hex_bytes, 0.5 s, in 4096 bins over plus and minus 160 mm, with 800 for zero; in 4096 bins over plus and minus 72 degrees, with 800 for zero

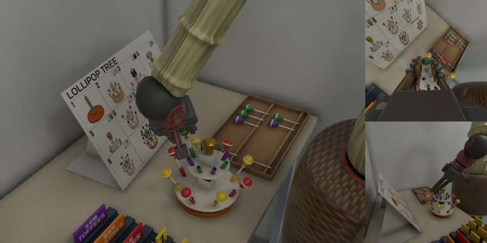R 3 592 769, 15 75 64, 94 -32 15, 25. Base. Camera 788, 0 59 81, 100 0 0

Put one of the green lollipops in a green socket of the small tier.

8008008007F77FE80AB17800800800
